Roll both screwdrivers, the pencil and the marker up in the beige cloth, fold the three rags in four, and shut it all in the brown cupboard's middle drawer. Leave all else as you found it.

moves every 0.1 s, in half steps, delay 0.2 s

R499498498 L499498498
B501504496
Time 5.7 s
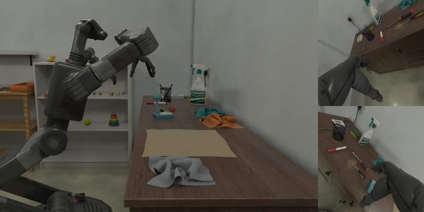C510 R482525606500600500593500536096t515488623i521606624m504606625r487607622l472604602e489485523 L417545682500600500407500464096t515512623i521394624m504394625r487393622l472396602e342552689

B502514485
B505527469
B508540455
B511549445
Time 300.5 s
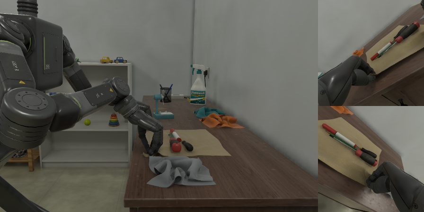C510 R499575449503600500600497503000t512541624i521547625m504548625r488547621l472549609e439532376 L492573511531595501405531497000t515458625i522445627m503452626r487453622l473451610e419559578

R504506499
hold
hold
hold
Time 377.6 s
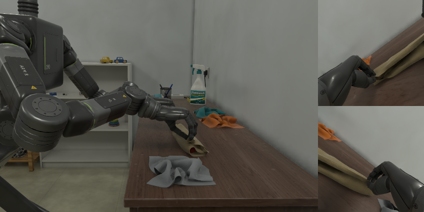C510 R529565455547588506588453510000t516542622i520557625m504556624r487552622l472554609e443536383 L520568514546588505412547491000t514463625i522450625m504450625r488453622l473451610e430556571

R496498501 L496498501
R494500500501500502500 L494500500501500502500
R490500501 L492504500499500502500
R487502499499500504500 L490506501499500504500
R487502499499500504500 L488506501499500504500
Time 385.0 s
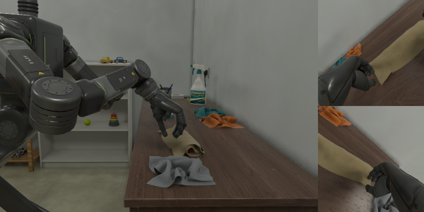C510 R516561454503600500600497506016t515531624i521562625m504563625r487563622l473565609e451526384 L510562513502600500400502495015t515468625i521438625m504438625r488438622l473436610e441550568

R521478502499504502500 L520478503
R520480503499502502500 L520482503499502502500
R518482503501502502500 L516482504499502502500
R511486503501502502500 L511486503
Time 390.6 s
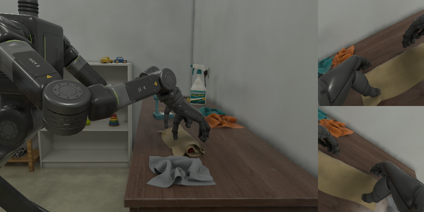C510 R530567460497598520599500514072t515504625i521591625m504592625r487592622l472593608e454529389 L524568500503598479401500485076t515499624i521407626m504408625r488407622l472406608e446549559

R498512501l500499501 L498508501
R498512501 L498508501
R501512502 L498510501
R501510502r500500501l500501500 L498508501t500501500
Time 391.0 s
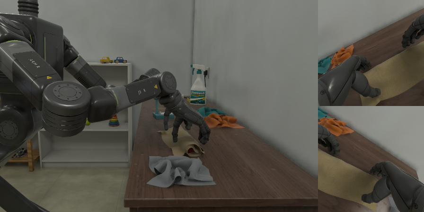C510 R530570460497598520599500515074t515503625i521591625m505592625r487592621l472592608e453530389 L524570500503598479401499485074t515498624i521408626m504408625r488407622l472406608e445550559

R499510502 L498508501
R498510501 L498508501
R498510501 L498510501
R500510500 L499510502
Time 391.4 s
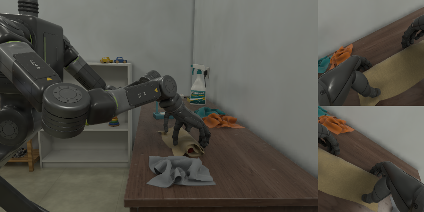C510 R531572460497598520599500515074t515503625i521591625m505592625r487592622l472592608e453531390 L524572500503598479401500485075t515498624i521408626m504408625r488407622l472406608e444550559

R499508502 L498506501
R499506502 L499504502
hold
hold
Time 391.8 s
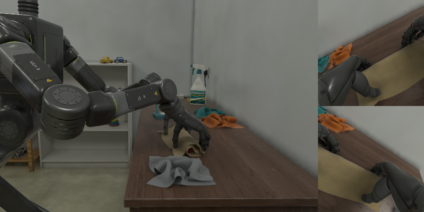C510 R531574460497598520599500515074t515503625i521591625m505592625r487592622l472592608e452532390 L524574500503598479401500485075t515498624i521408626m504408625r488407622l472406608e443551559

hold
Rt500503500i500496500m499496500r500497500l500496501 Lt500496500i500503500m500504500r500503500l500504501
Rt500509500i500491500m499490500r500492500l500490501 Lt500491500i500508500m500509500r500508500l500509502
Rt500511500i500488500m500488500r500489500l500488500 Lt500488500i500511500m500512500r500511500l500511501
Rt500511500i500488500m500488500r500489500l500492499 Lt500489500i500511500m500512500r500511500l500513500
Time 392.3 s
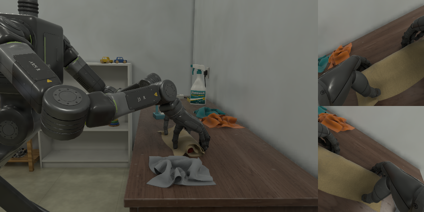C510 R531575460497598520599500515071t515504625i521589625m504590625r487591622l473589609e452532390 L524574500503598479401500485072t515497624i521410626m504410625r488409622l472409609e443551559

Rt500510500i500488500m500488500r500488500l500492499 Lt500489500i500511500m500512500r500512500l500511500
Rt500498500i500488500m500488500r500488500l500489500 Lt500490500i500512500m500512500r500512500l500511500
Ri500498500m500491500r500487499l500487500 Lt500491500i500513500m500512500r500513499l500512500
Rt500506500i500499499m500500499r500497499l500501500 Lt500490500i500512500m500512500r500512499l500505500
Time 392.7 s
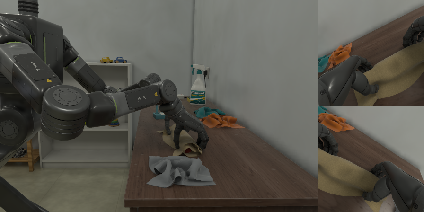C510 R531574460497598520599500515055t515509625i521578626m504579626r487577622l473576609e452532390 L524574500503598479401500485044t515483625i521424626m504424626r488423622l472425609e443551559

Rt500515500i500498499m500501499r500499499l500505500 Lt500490500i500507500m500506500r500506500l500505500
Rt500518499i500496499m500500499 Lt500495499i500503499m500501499r500505500l500504500
Rt500515499 L498498501t500495499i500506499m500503499r500508500l500509500
Rr501498499 Lt500492498i500508498m500505499r500508500
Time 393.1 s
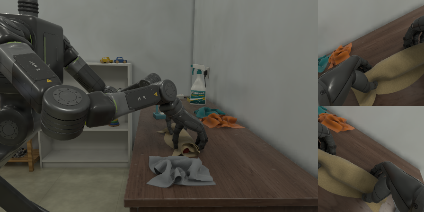C510 R531574460497598520599500515056t516506625i521576625m504577626r487574622l472573609e452532390 L524574500503598479401500485022t515473625i521436626m504436626r488436622l472434609e443551559

Rt500514499l500499500 Lt500491497i500508498
Ri500494499 Lt500492498i500506499l500502500
Rr500499500 Lm500503499r500502500l500502500
hold
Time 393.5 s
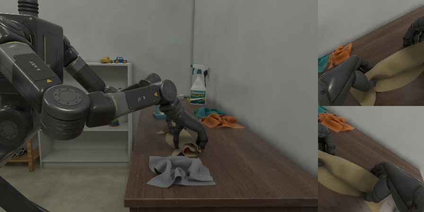C510 R531574460497598520599500515055t516508624i521577625m504577625r487575622l472574609e452532390 L524574500503598479401500485015t516469623i521440625m504439625r488444622l472442609e443551559

Lt500493498i500506498m500503499r500502500
Lt500494499l501501500
Rm500496499 Lt500495499i500505499m500502500
Lt500496499
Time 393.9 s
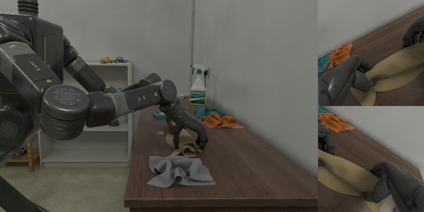C510 R531574460497598520599500515054t515508624i521577625m504577625r487576622l472573609e452532390 L524574500503598479401500485013t516469624i521441625m504441625r488446622l472443609e443551559

Lt500497499i500504499r500501500l500501500
Lt499497500
Lt499498500i500503499l500501500
hold
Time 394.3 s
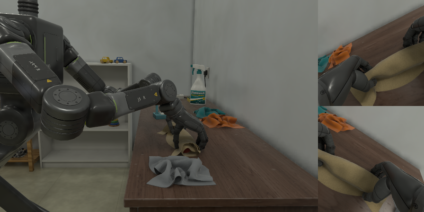C510 R531574460497598520599500515054t515508624i521577625m504577625r487576622l472573609e452532390 L524574500503598479401500485014t516470624i521441626m504441625r488446622l473444609e443551559

Lr500501500l500501500
Lt500498500
hold
hold
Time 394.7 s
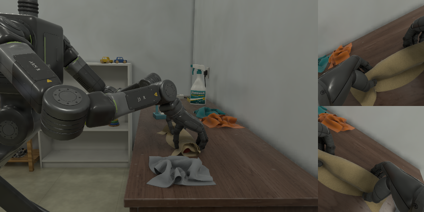C510 R531574460497598520599500515054t515508624i521577625m504577625r487576622l472573609e452532390 L524574500503598479401500485014t516471624i521442625m504442625r488447622l472445609e443551559

Ll500501500
Lr500501500
hold
hold
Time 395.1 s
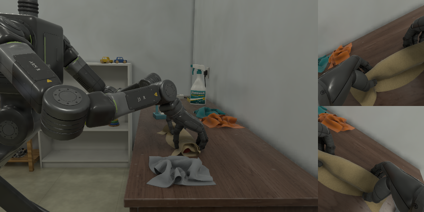C510 R531574460497598520599500515054t515508624i521577625m504577625r487576622l472573609e452532390 L524574500503598479401500485014t516471625i522442625m504442625r488448622l472446609e443551559

hold
hold
hold
hold
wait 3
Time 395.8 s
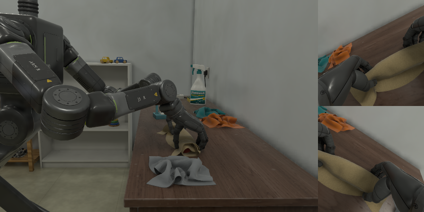C510 R531574460497598520599500515054t515508624i521577625m504577625r487576622l472573609e452532390 L524574500503598479401500485014t516471625i522442625m504442625r488448622l472446609e443551559

hold
Lt500495499i499504499m500502500
Lt500491498i499506499m500503500
Lt500490497
Lt500490497i500507498m500503499l500501500
Lt500490497m500504499r500501500
hold
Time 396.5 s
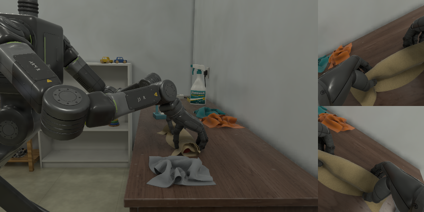C510 R531574460497598520599500515054t515508624i521577625m504577625r487576622l472573609e452532390 L524574500503598479401500485012t516469624i521442626m504442625r488448622l472446609e443551559

Lm500503499
hold
hold
hold
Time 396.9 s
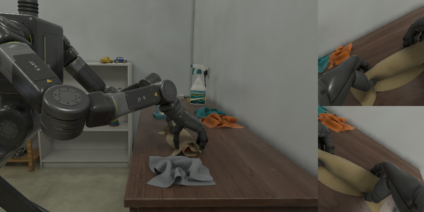C510 R531575460497598520599500515054t514508624i521577625m504577625r487576622l472573609e452532390 L524574500503598479401500485011t516469624i521443626m504444625r488449622l472447609e443551559

hold
R498494501 L498496501
R501490502 L498494501
R501484502 L499486502
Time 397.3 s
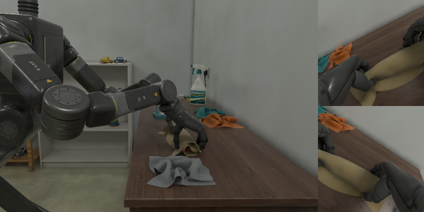C510 R531574460497598520599500515054t514508624i521577625m504577625r487575622l472573609e452532390 L524574500503598479401499485010t516469624i521443626m504444625r488449622l472447609e443551559

R501478504 L501480504
R499474504r500498500 L502474506499502498500t500491498
R502472506 L502474508
R503472510500502494500 L503474510500502492500
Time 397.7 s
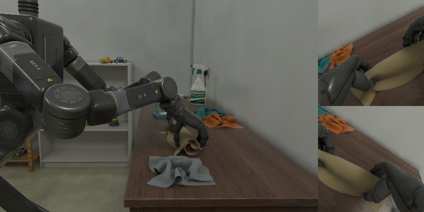C510 R531571460497598520599500515054t514508624i521577625m504577625r487575622l472573609e453531390 L525571501503598479401500486010t516468624i521443626m504444625r488449622l472447609e444550559

R504472513503504489500 L505474511501502487500
R504476515502504485500 L506476515501502483500t500491498l500501500
R504478515503504482500 L509478516503502480500r500501500
R505480517503502480500 L509480518503502480500i499507498
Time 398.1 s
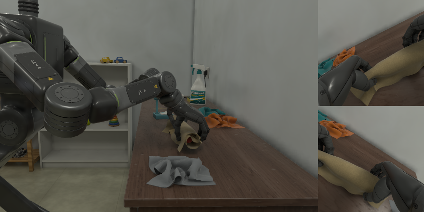C510 R533566463504598521599493513054t513508624i521577625m504577625r487575622l472573609e453531390 L526566503511597480401508487009t516468624i521443626m504444625r487449622l472448610e444550561

R506480519502502479500 L509482518503502480500m500503499
R506480521502504479500 L509480518501502481500
R506480521503504480500 L509482518501502481500
R506482519501504483500t502512500i499494500l500499500 L509482516501504481500t500490498r500501499e492498523
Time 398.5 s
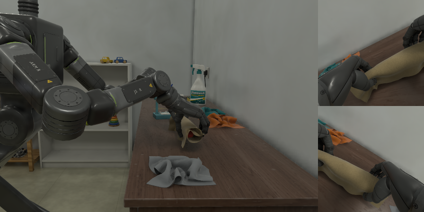C510 R535563466518596523597479511050t513511624i521576625m504577625r487575622l472573609e452533391 L529563506523596481403521488009t516468624i521443626m504444625r487449622l472448610e442550565

R504484515502502485500t502512500i499494500m500496500r501498499 L506484515502502485500
R503488512501502489500m501495500l500498500 L505488511501502489500i500507498l500501500
R502492506500502494500t501509499i500494499m500494499l500496500 L502492508502500493500t500491497m501503499r500501500
R499496504501500496500t501507499i500494499m500494499l500494500 L501494504501500496500i500507498r500502500l500502500
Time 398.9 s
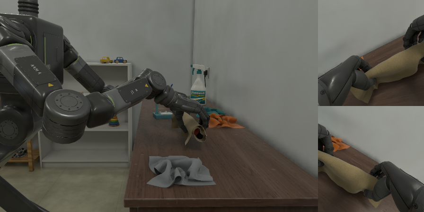C510 R536560469526593524595471510035t515521624i520570625m504573625r488573621l472572609e452535393 L531561509531593482405529490006t516466624i521445626m504445625r487450621l472448610e440550569

Rt501506499m500495500l500495500 Lm500503499
Rt500501501i500499501m500498501r500496501l500496500
Rt499500501i501499501m500497501r500490501
Rt499501501i501499501m500496500
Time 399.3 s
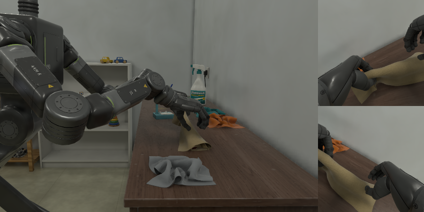C510 R536560469528593524595469509023t516528623i520565624m504567625r488572621l472566609e452536393 L531560509532593482405531490005t516466624i521446625m504446625r487451622l472450610e440550569

R498498501t500503500i500497500m500495500
Rt500504500
Rt500501500i500499500m501500500
Rt500505499i500497500m500499500
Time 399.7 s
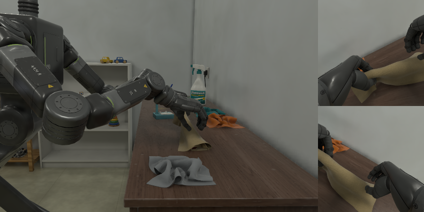C510 R536560469528593524595469509018t515529624i521563625m504562625r488563622l472565609e451536393 L531561509532593482405531490005t516466624i521446625m504446625r487452622l472450610e440550569

Rt500499500i500501500m499500500
Rt500503500i500499500m500498500
Rt500498501i500501500m500499500
Rt500500501
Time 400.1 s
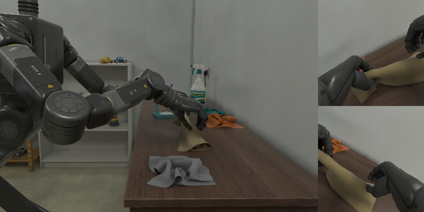C510 R536560469528593524595469509016t515531624i521562625m504562625r488563622l472565609e452536393 L531561509532593482405531490005t516466624i521446625m504446625r487452622l472450610e440550569

Rt500495501i500504501m500505501r499504500l500503501 L498498501
R498498501501500502500t500483501i500518502m500518502r499517502l499516501 L500500500501500502500
R500498500499500504500t500469500i500531501m500531501r500526501l500524499 L500502500499500504500
R502496499498502509500t500469499i500531499r500528499l500525497 L502504499500502506500
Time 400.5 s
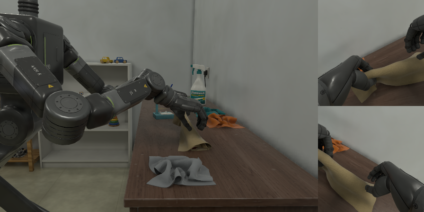C510 R536560469527593524595470509036t515521626i521573627m504572627r487573623l471575611e452536393 L531561509532593482405530490005t516466624i521446625m504446625r487452622l472450610e440550569

R504498499497502511500i500519498m500518499l501517496 L502508501498502509500
R504498499498502513500m500510499r500511498l501508497 L505510503499502511500
R504500499498502515500m500506499l501505498 L504510501499500511500
R504498499498502515500 L504510501499500511500
